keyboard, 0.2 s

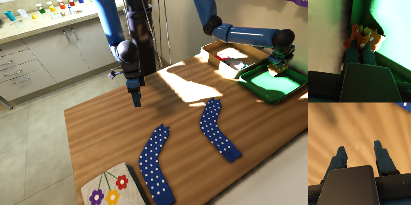R -118 500 429, 2 97 -24, 7 -24 -97, 54. L 627 517 647, 55 79 29, -69 62 -37, 11. Base. Camera 601, -7 77 63, 100 8 0

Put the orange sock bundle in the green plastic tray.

L> a5 f9 s3 l1 x5
